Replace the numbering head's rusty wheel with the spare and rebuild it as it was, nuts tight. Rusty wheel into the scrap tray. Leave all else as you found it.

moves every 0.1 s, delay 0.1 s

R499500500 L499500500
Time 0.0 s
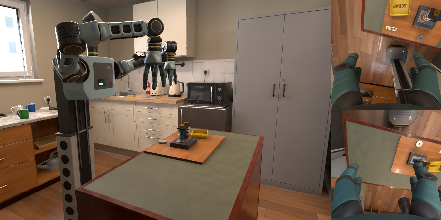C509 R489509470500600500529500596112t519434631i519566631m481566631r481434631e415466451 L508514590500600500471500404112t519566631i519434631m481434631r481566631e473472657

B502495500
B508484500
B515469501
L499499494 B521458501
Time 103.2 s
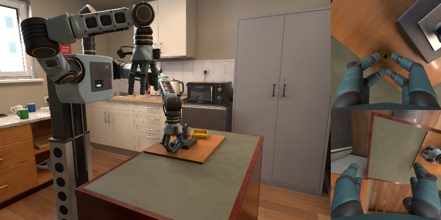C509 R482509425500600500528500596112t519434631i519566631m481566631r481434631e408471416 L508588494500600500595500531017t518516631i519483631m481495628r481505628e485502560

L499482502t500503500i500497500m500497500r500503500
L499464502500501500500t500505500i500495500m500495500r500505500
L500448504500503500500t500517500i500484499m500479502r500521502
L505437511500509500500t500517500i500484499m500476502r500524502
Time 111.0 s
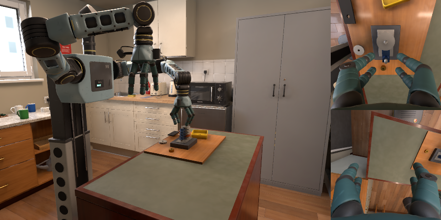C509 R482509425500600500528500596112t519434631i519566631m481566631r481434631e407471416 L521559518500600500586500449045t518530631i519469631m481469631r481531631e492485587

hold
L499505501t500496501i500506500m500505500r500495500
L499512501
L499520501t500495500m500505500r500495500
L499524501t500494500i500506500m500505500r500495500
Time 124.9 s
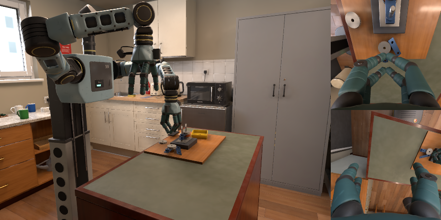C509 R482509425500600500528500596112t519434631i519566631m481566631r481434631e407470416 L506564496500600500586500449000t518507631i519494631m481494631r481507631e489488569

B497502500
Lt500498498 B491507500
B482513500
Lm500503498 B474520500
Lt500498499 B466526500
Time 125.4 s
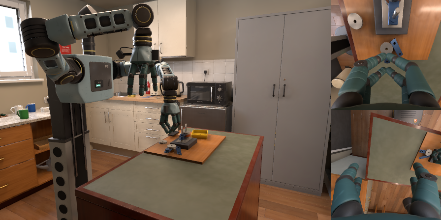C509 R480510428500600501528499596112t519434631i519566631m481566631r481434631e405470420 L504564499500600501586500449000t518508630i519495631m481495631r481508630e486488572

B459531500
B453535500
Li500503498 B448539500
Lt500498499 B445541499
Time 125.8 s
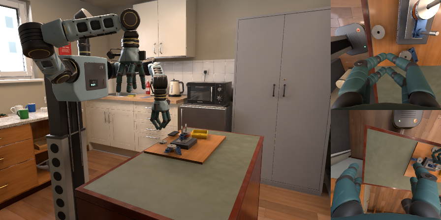C509 R468509445500600500528500596112t519434631i519566631m481566631r481434631e393470436 L491564516500600500586500449000t518508630i519495631m481494630r481507630e474488589

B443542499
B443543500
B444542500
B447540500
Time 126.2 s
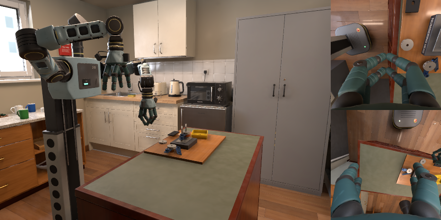C509 R450509468500600500529500596112t519434631i519566631m481566631r481434631e375470459 L474564539500600500586500449000t518508630i519495630m481494630r481507630e457488612

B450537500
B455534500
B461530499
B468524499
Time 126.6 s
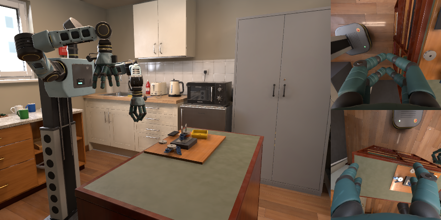C509 R433509491500600500529500596112t519434631i519566631m481566631r481434631e357470484 L457564562500600500586500449000t518508630i519495630m481494630r481507630e439488636

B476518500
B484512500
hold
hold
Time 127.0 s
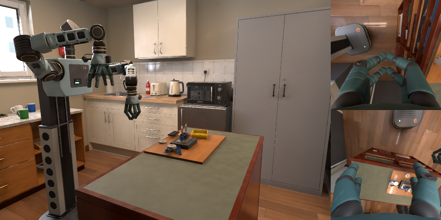C509 R426509501500600500529500596112t519434631i519566631m481566631r481434631e352470492 L450564572500600500586500449000t518508630i519495630m481494630r481507630e433489643

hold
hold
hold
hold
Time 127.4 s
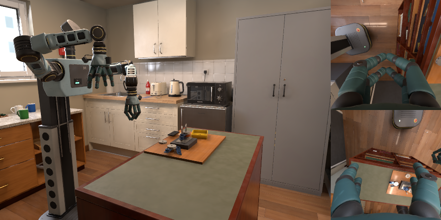C509 R427510499500600500529500596112t519434631i519566631m481566631r481434631e352470491 L451564570500600500586500449000t518508630i519495630m481494630r481507630e433488643

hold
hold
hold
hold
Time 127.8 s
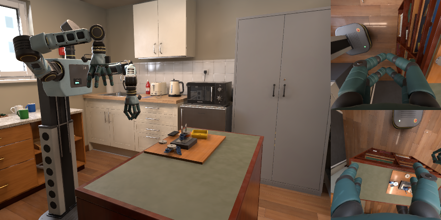C509 R426509500500600500529500596112t519434631i519566631m481566631r481434631e352470491 L450564571500600500586500449000t518508630i519495630m481494630r481507630e433488643

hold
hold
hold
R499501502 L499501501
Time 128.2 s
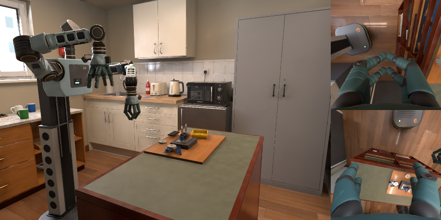C509 R426509500500600500529500596112t519434631i519566631m481566631r481434631e351470491 L450564571500600500586500449000t518508630i519495630m481494630r481507630e433488643

R499504501e502504501 L499504501e500506498
R499508501e502508501 L499508501e500510499
R499511501e502513501 L499512502e500514499
R499515502e502517501 L499515502e500518499
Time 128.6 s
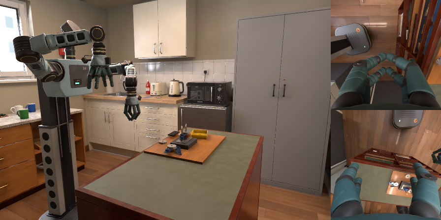C509 R426511500500600500529500596112t519434631i519566631m481566631r481434631e351471491 L450565571500600500586500449000t518508630i519495630m481494630r481507630e433490643

R499519502e502521500 L499520502e500522499
R499524502e502524500 L499524501e500525498
R499527501e502526500 L500527501e499527498
R499531501e501528500 L500531501e499530498
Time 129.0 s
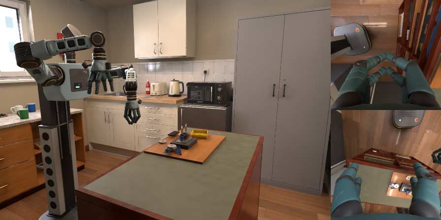C509 R426517500500600500529500596112t519434631i519566631m481566631r481434631e351478491 L450571571500600500586500449000t518508630i519495630m481494630r481507630e433496643

R499531501e501529500 L499531501e500531498
R499528502e502528500 L499529501e500530499
R499525502e502526500 L499526501e500528499
R499522502e502524501 L499523502e500525499
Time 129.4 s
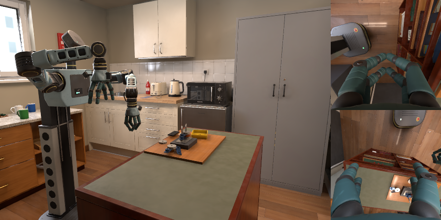C509 R426528500500600500529500596112t519434631i519566631m481566631r481434631e351488491 L450582571500600500586500449000t518508630i519495630m481494630r481507630e433506643

R499525501e502525501 L499525502e500526499
R499526501e502527501 L499526501e500527499
R499527501e502528501 L499527501e500529498
R500527502e502528501 L499527501e500530499
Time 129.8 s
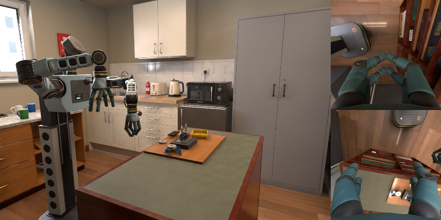C509 R426538500500600500529500596112t519434631i519566631m481566631r481434631e351499491 L450592571500600500586500449000t518508630i519495630m481494630r481507630e433517643

R499527502e502528501 L499527501e500530499
R499528502e502529500 L499528501e500530499
R499527501e502528500 L500527501e500528498
R499526501e502526500 L500526501e500527499
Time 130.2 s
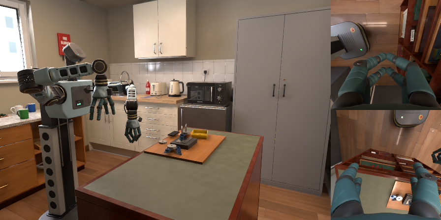C509 R426546500500600500529500596112t519434631i519566631m481566631r481434631e351506491 L450600571500600500586500449000t518508630i519495630m481494630r481507630e433524643

R499523501e502524501 L499523501e500525499
R499524502e502525501 L499524502e500527499
R499526502e502527501 L499526502t500499500e500528499
R499527501e502528501 L499528502e500529499
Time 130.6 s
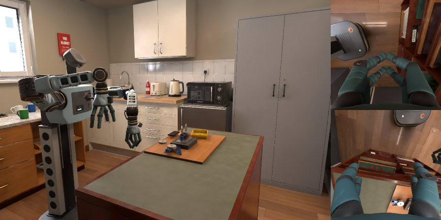C509 R426555500500600500529500596112t519434631i519566631m481566631r481434631e351515491 L450609571500600500586500449000t518508630i519495630m481494630r481507630e433533643

R500528501e502529500 L499528501e500530498
R500526501e502527500 L499527501t500498499e500528498
R499524501e502525500 L499524501e500526499
R499523501e501524501 L500523501e500525499
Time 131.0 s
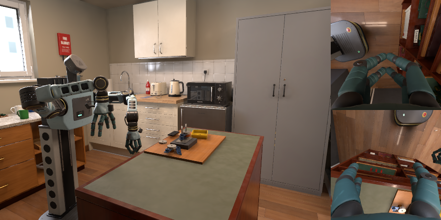C509 R426565500500600500529500596112t519434631i519566631m481566631r481434631e352526491 L450620571500600500586500449000t518508630i519495630m481494630r481507630e433544643

R499525501e501525501 L500524501e500527499
R499525502e502526501 L500525501e500528499
R499526502e502527500 L499527501e500528499
R499525502e502526500 L499526501e500527499
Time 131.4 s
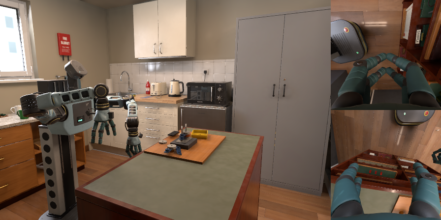C509 R426573500500600500529500596112t519434631i519566631m481566631r481434631e351533491 L450627571500600500586500449000t518508630i519495630m481494630r481507630e433551643

R499524501e502525500 L499524501e500526499
R499522501e502524501 L499523501e500524499
R499523501e502525501 L499523501e500525499
R499526501e502526501 L500526501e500527499
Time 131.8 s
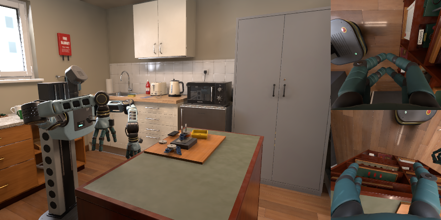C509 R426582500500600500529500596112t519434631i519566631m481566631r481434631e351543491 L450637571500600500586500449000t518508630i519495630m481494630r481507630e433562643

R499526501e502527501 L500526501e500528499
R500527501e502528500 L500528501e500529499
R500525501e502526500 L499526501e500527499
R499523501e501524500 L499523501e500525499
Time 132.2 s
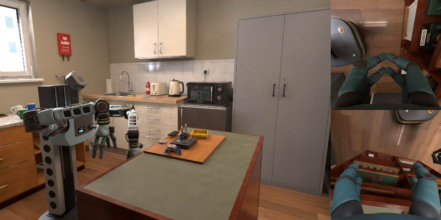C509 R426590500500600500529500596112t519434631i519566631m481566631r481434631e351550491 L450645571500600500586500449000t518508630i519495630m481494630r481507630e433569643

R499522501e501523501 L499522501e500524499
R499524501e501525501 L499524501e500526499
R499526501e502527501 L499526501e500528499
R500525501e502527501 L500525501e500528499
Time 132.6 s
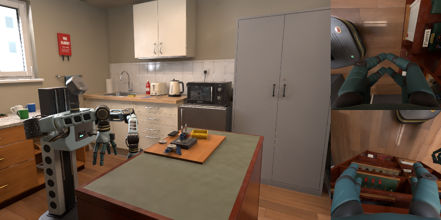C509 R426599500500600500529500596112t519434631i519566631m481566631r481434631e351559491 L450653571500600500586500449000t518508630i519495630m481494630r481507630e433577643

R499522502e502526501 L500522501e500526500
R499517502e502522501 L500518501e500522500
R499513501e502517501 L499514501e500517499
R499509501e502511501 L499509501e500512499
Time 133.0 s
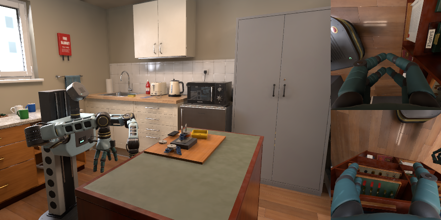C509 R426607500500600500529500596112t519434631i519566631m481566631r481434631e352567491 L450661571500600500586500449000t518508630i519495630m481494630r481507630e433585643

R500506501 L499505501
hold
hold
R499500501
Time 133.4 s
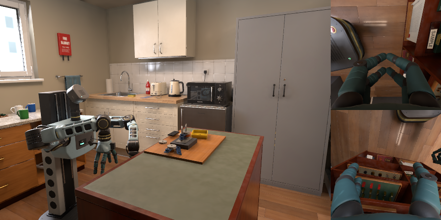C509 R426609500500600500529500596112t519434631i519566631m481566631r481434631e352570491 L450663571500600500586500449000t518508630i519495630m481494630r481507630e433588643

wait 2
R499500501 L499501501
R499503501 L500503501
R499507501e501508500 L500508501e500509499
R499513501e502514500 L500513501e500515499
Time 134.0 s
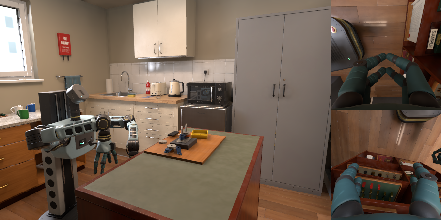C509 R426610500500600500529500596112t519434631i519566631m481566631r481434631e352571491 L450664571500600500586500449000t518508630i519495630m481494630r481507630e433589643

R500519501e502520501 L499520501e500522499
R500524501e501524501 L499524501e500526499
R500529501e501528500 L499530501i500504499e500530498
R499531501e501529499 L499531500e500530498
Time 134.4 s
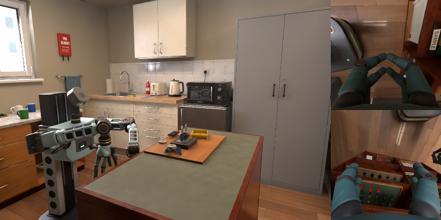C509 R426615500500600500529500596112t519434631i519566631m481566631r481434631e352576491 L450670571500600500586500449000t518508630i519495630m481494630r481507630e433594643

R499527501e501527499 L500528500e500528498
R499525501e501524500 L500525501e500525499
R499522501e501523501 L500522501e500524499
R499524501e501525501 L499524501e500526499
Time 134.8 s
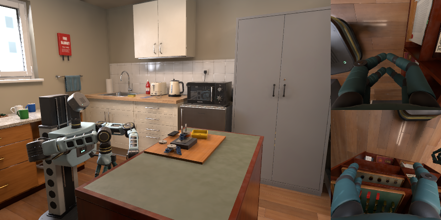C509 R426626500500600500529500596112t519434631i519566631m481566631r481434631e351587491 L450681571500600500586500449000t518508630i519495631m481494630r481507630e433606643

R500525501e502527501 L499525500e500528499
R500527501e502528500 L499527500e500529499
R500526501e501526500 L500526501e500527499
R499525501e501525500 L500525501e500526499
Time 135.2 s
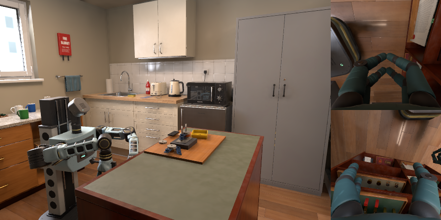C509 R426635500500600500529500596112t519434631i519566631m481566631r481434631e352596491 L450690571500600500586500449000t518508630i519495631m481494630r481507630e433615643

R499524501e501525500 L500524501e500525499
R499523501e501525500 L500524501e500525499
R500523501e501524501 L499523501e500525499
R499524501e501525501 L499525501e500527499
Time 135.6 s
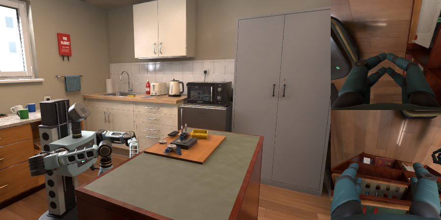C509 R426644500500600500529500596112t519434631i519566631m481566631r481434631e352605491 L450698571500600500586500449000t518508630i519495631m481494630r481507630e433623643

R500526501e501527501 L499526501i500503498e500528499
R500528501e501529500 L500528500e500530499
R500527501e501528500 L500527500e500529499
R499526501e501527500 L500526500e500528499
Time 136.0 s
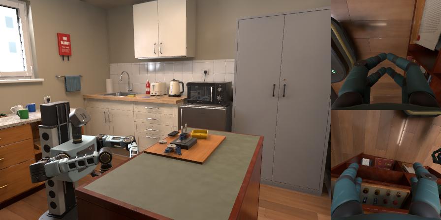C509 R426652500500600500529500596112t519434631i519566631m481566631r481434631e352612491 L450706571500600500586500449000t518508630i519495630m481494630r481507630e433630643

R499525501e501526500 L499525501e500527499
R499523501e501525500 L499524501e500525500
R500522500e501524500 L500523501e500524499
R500522500e501523500 L500523501e500524499
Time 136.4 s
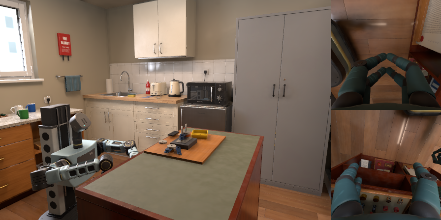C509 R426661500500600500529500596112t519434631i519566631m481566631r481434631e352621491 L450715571500600500586500449000t518508630i519495630m481494630r481507630e433639643

R499522500e501522501 L500521501e500523499
R499521501e501523501 L499521500e500524500
R499517501e502523502 L500517500e500522500
R500512501e502518501 L500513500e500517500
